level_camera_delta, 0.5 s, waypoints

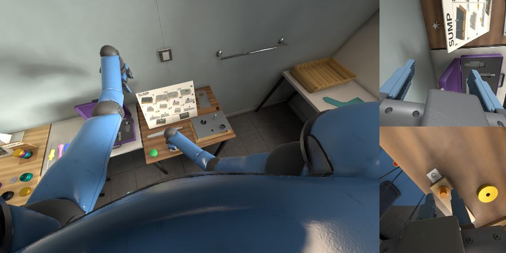R -109 894 307, 0 100 0, 12 0 99, 29. L -376 590 613, -4 98 19, -1 19 -98, 94. Base. Camera 952, 0 88 47, 100 0 0

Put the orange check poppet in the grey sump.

R499519502500500500500 L500500500
